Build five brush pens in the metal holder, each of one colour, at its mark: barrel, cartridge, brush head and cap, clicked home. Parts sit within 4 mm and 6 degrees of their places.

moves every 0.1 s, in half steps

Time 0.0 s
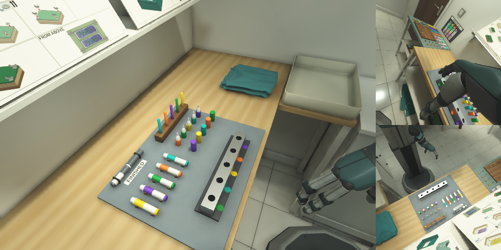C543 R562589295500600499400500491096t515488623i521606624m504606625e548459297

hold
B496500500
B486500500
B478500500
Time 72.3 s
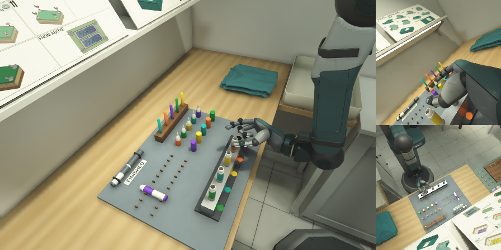C543 R527612359403520490489497599036t515512624i516583625m507543569e570518342

R424498466519476455500m499500505
R418512464522474455500
R418512464524472456500m500500502
R419512463524470456500
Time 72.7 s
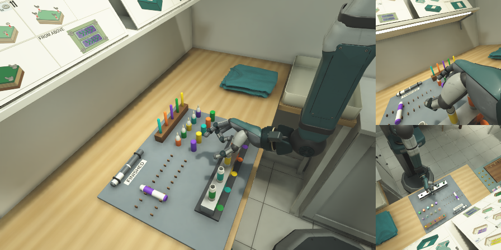C543 R511614351417552480469488594040t516508624i516585625m506543574e573506332

R419512463524468456500
R419514463522468457500
R419514463523466460500
R421514464522466462500
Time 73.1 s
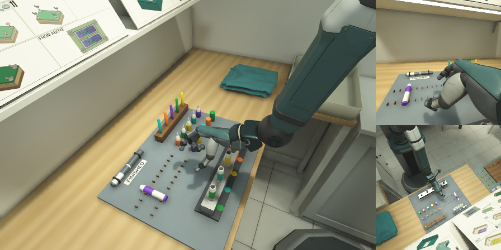C543 R495618343442578474444486582041t516508624i516585625m506543574e573501324

R421514464522464462500
R419516463522462462500
R419516463521462464500
R427518465520464468500
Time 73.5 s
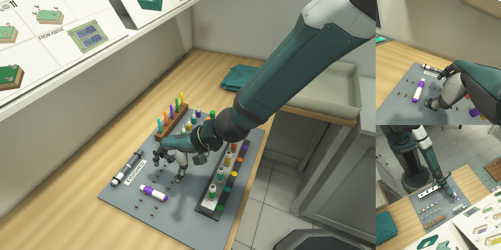C543 R479622335473593477421492561041t516508624i516585625m506543574e568506319

R437518469517468473500
R456524479512478481500
R475528487506488490500
R492520495502494497500
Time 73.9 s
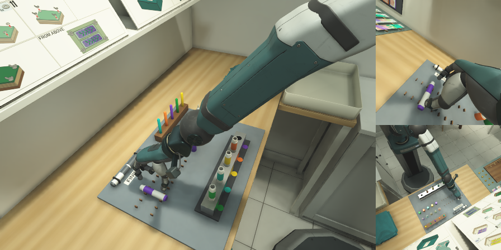C543 R470627331491598482411500546041t516508624i516585625m506543574e562514317

hold
hold
hold
R500512500t500495500i500506500
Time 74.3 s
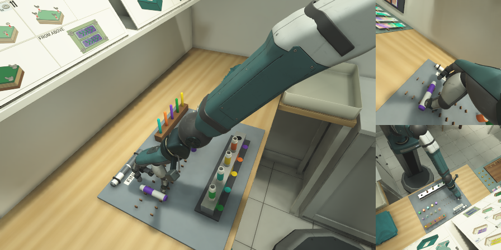C543 R469628331491598482411500545041t516508624i516585625m506543574e562515317

R500524500t500483500i500517500
R500532500t500480499i500520499
R499534502
R499536502
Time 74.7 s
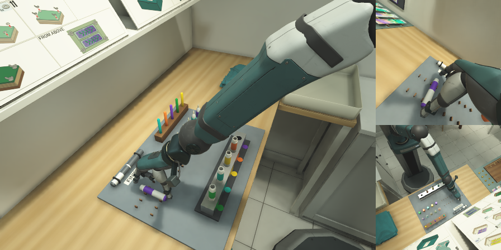C543 R469634331491598482411500545069t515489624i516604624m506543574e560519318

R499532502
R500520500
R500506500
hold
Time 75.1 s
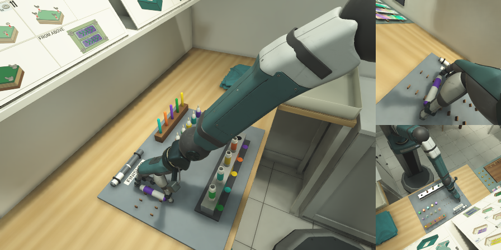C543 R469639331491598482411500545071t515488623i516604624m506543574e559522318

hold
Rt500504501i500494501
hold
Rt500508501i500495500
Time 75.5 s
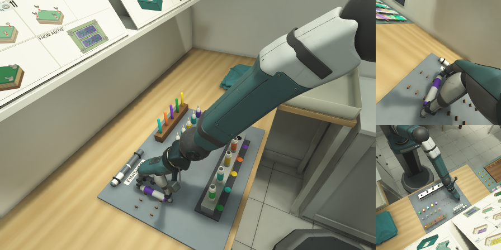C543 R469639331491598482411500545064t516491624i516596627m506543574e559522318

Rt500504501i500503499
Rt500507502i500501500m500500499
Rt500511503i500495501m500500497
Rt500515503i500490502
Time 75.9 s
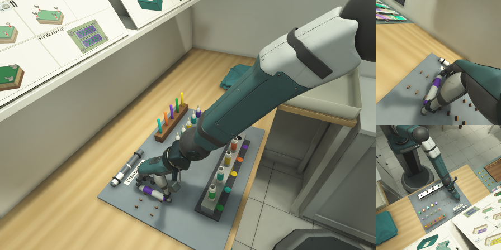C543 R469639331491598482411500545061t516495625i516597626m506543572e559522318

Rt500512502i500489502m500500497
R502488501i500489502m500500497
R505464503500500500500m500500497
R523448517503500499500i500489502m500500497
